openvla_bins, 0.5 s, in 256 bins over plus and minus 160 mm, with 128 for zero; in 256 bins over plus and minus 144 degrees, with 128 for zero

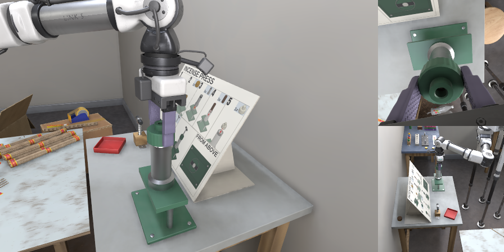R -56 14 456, -5 91 42, 49 39 -78, 55. Base. Camera 1192, 5 -91 -42

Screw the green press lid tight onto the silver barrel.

129 127 127 128 128 128 161 128 128 128
